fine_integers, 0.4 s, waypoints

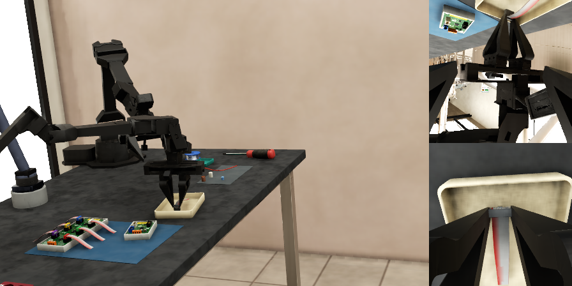R 492 -102 887, -4 2 -100, -100 -7 3, 16. L 408 -7 990, 50 -70 -51, 81 58 -1, 66. Camera 1043 -1554 1376, -28 93 -22, 96 27 -9
49248,-10152,88702,22901,-21335,-590,1587,40801,-665,98966,9813,19281,-5683,6565

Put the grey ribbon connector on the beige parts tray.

49165,-10304,87587,22920,-21345,-604,586,40807,-687,98964,9835,19269,-5672,6543
